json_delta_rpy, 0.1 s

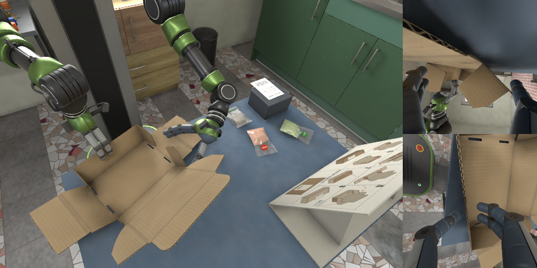R 362 -110 71, 36 11 -93, 89 27 38, 26, tips 0 -22 146, 12 21 146, -12 21 147. L 462 92 46, -6 -90 -44, 100 -7 1, 126, tips 0 83 141, 12 -81 142, -12 -81 142. Base. Camera 852 -83 640, -53 36 -77, 53 85 3

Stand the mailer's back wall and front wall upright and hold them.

{"right": {"position": {"x": 0.3, "y": 0.2, "z": -1.2}, "grip": 0.13}}
